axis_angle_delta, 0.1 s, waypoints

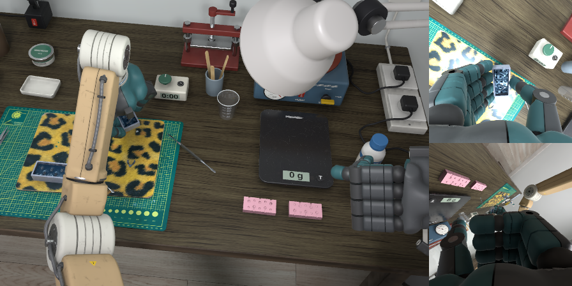R 532 -39 179, 16 92 -37, -77 35 54, 41, tips 0 -96 181, 43 -29 118, 14 -29 118, -14 -29 118, -43 -29 118. L 751 408 84, 33 8 -94, 54 -83 12, 35, tips 0 34 180, 43 -27 184, 14 -27 184, -14 -27 184, -43 -27 184. Camera 99 169 855, 60 2 -80, 9 -100 4

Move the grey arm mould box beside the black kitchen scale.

right position: 0.0 0.0 0.0; rotation: -0.72 -0.02 -0.70 0.9; gripper: 4.1; thumb: 0.0 0.0 0.0; index: 0.0 0.0 0.0; middle: 0.0 0.0 0.0; ring: 0.0 0.0 0.0; little: 0.0 0.0 0.0
left position: 0.0 0.0 0.0; rotation: -0.64 -0.09 0.76 0.3; gripper: 2.0; thumb: 0.0 -1.3 -0.3; index: 0.0 0.6 -0.2; middle: 0.0 0.6 -0.2; ring: 0.0 0.6 -0.2; little: 0.0 0.6 -0.2
